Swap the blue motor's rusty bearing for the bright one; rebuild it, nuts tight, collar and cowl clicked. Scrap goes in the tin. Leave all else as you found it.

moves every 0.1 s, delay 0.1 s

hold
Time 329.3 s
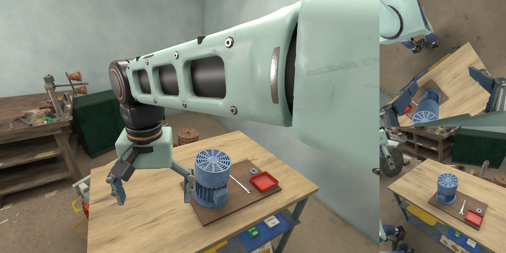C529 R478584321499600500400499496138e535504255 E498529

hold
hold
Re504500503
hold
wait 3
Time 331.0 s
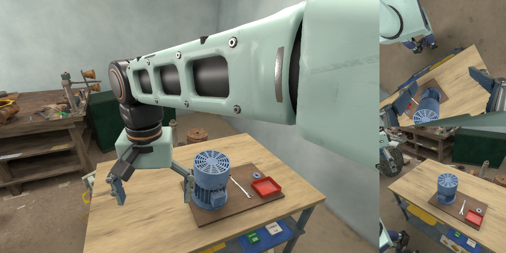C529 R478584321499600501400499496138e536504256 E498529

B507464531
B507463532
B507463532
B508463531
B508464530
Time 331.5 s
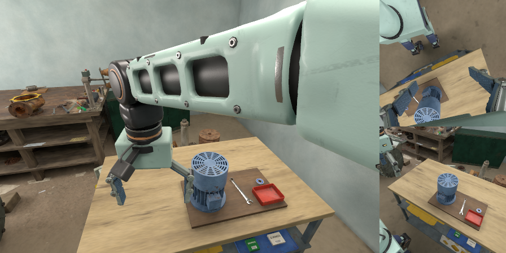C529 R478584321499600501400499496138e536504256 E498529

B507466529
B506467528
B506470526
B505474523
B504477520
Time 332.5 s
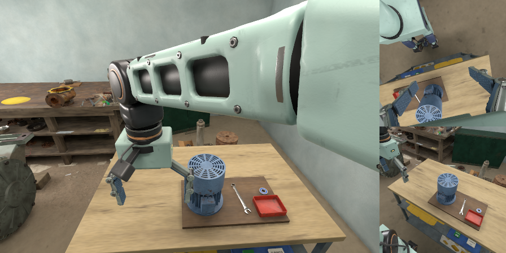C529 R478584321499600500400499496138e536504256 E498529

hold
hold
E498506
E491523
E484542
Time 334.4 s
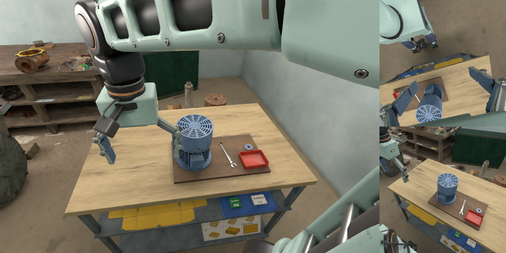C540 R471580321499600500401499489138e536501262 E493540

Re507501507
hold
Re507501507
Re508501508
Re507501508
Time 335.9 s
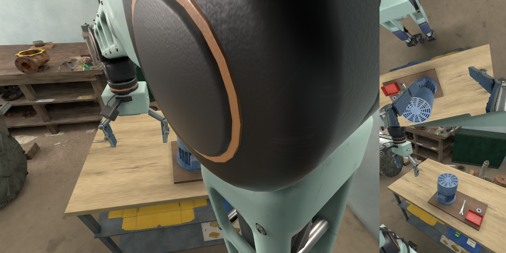C540 R459594349504600502401504486138e497507275 E493540

R505525525514490475500
R512525520516488471500
R515525517516488469500
R517525515516488469500e452533479
R518524514516488470500
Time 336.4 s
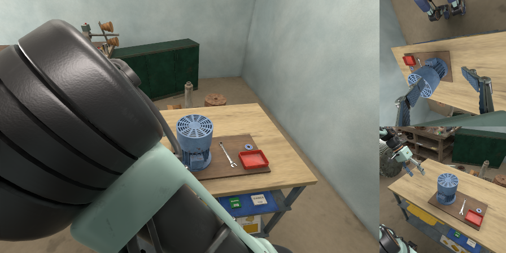C540 R463606360543586527416549477108e478518272 E493540

R519524513516488470500
R520523512516488469500
R520523512516488469500
R519523512515488470500
R519521512514489471500
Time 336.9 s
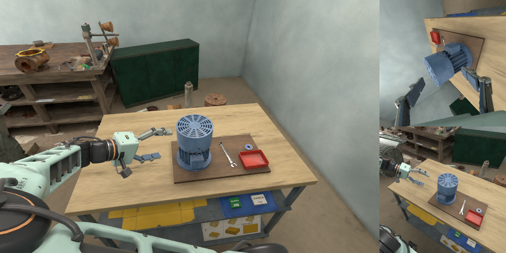C540 R474621369572534561467593486108e448552258 E493540

R518518512513490474500
R516514511509493482500
R512510509504496493500
R508505506
hold
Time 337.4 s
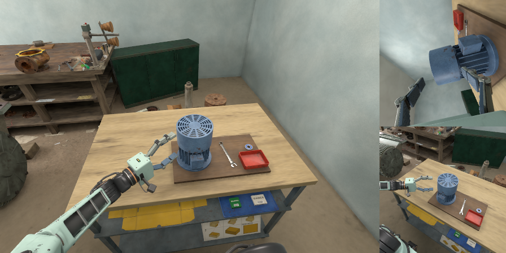C540 R482629375569500572500600501108e441577254 E493540

R500500500499500500500
hold
hold
R505503505
R510506510
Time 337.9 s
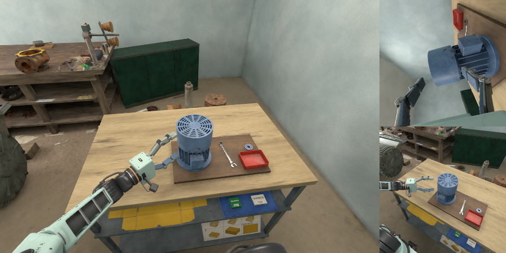C540 R483629375569500572499600500108e441577255 E493540

R512505512
R510502509
R505500505
hold
R500500500
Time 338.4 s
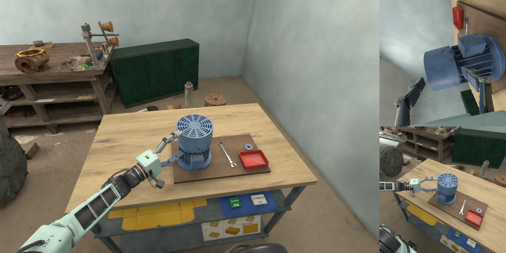C540 R487631380569500572500600500108e440579258 E493540

R500500500500500500472
hold
hold
hold
hold
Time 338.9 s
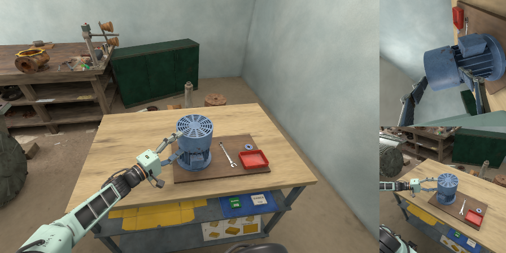C540 R487630380569500572500600500090e440579258 E493540

hold
hold
hold
R501501500
Re501490508
R501502500e503478518
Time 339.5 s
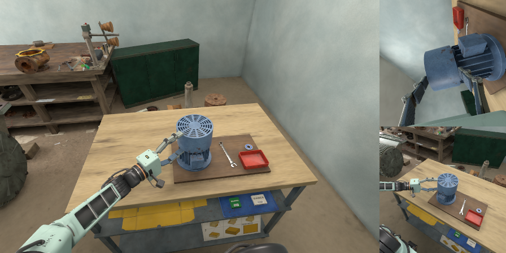C540 R487630380569500572500600500090e440578259 E493540

Re504476521
R500498500e505478518
R500492500
R500479500
R500466500
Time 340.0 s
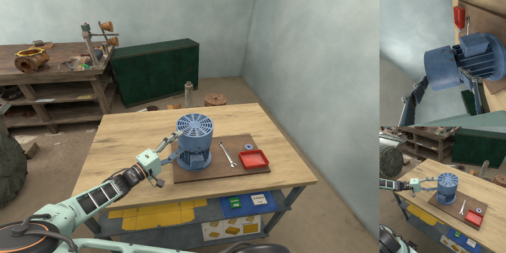C540 R487628379569500572500600500090e442569265 E493540

R501460500
R500458500
R496461495501499499500
R490468487501496499500
R482478476501494499500
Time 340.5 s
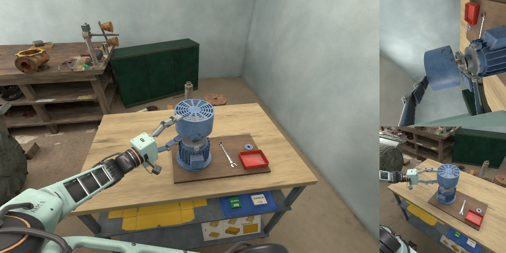C540 R485606377567501574499600499090e449550258 E493540

R474491466501494499500
R469504461501493499500
R468514460501492499500
R469521460501492500500
R472527463501493500500e500510479
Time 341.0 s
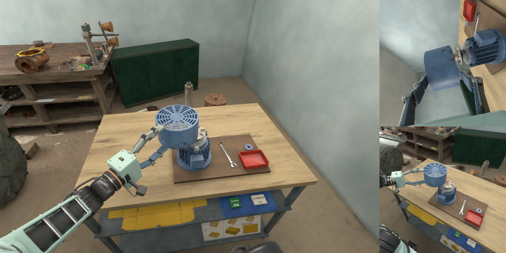C540 R470609357555500583500600500090e454548240 E493540

R473533467500493500500e498510489
R474538469500492499500e495513495
R477540472500492500500e493517496
R479544474500492500500e491521496
R482547477499492500500e489528498
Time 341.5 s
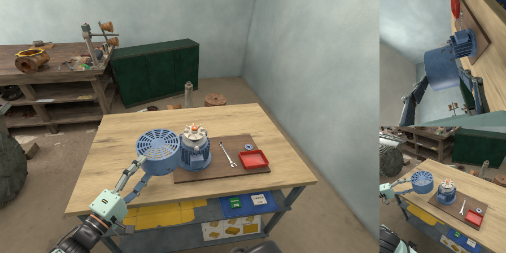C540 R456629340543500590500600501090e451556235 E493540

R485550481500492500500e488532498
R489550486500493500500e489537496
R491552490499492500500e491542494
R494547493499493500500e493535498
R497538496499495500500e495529500
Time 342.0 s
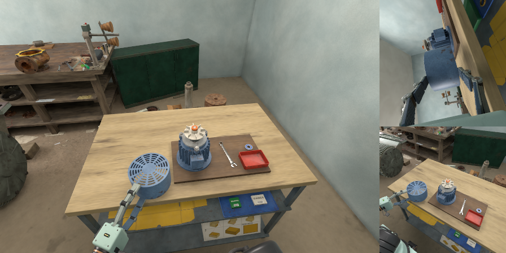C540 R450656332530499596500600501090e445576233 E493540

R499528499499497500500e497525499
R500519500500498500500e498518500
R500511500
hold
R500503500
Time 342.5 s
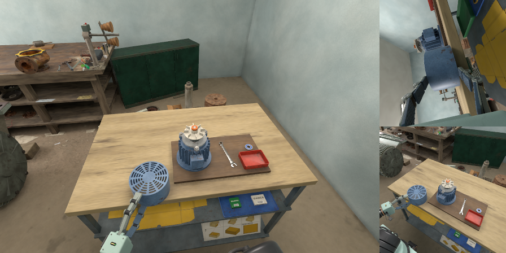C540 R450665332527499596499600501090e444584234 E493540

hold
hold
R500503500499500499518
hold
hold
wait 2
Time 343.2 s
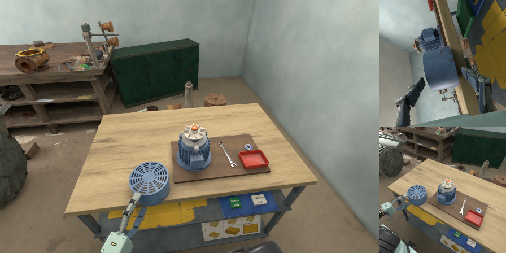C540 R450665332527500596500600500108e444585234 E493540

hold
R498499496
R496498489
R495493479497502503460e502481500
R495485469493506508460e505458503
R500475472490509512460e509442508
